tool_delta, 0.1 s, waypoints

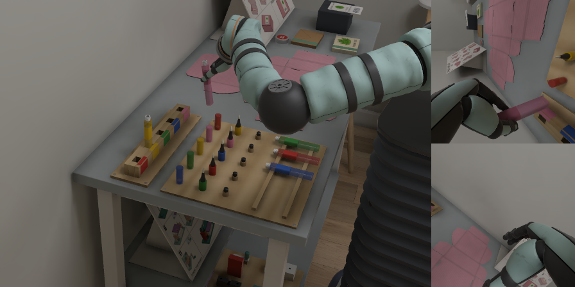R 302 341 1406, 0 100 0, -87 0 50, 81, tips 13 -10 103, 18 89 104, 3 90 105. L 11 620 1210, -63 76 15, -37 -13 -92, 7, tips 12 -25 105, 13 -52 106, 6 -37 58. Base. Camera 765, 3 56 83, 100 -5 0

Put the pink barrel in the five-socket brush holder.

R500500500500500500500 L462486554500503499493t502494498i501505498m500500500 B500500500
